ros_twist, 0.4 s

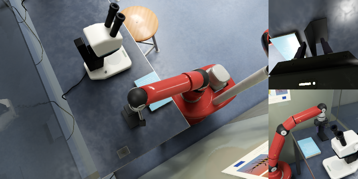R 547 0 98, 0 0 -100, 100 0 0, 50. Camera 648 154 952, -16 -29 -95, -88 48 0

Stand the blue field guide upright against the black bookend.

twist: {linear: {x: -0.002, y: -0.140, z: 0.003}, angular: {x: -0.02, y: -0.04, z: 0.31}}
gripper: {position: 0.050}
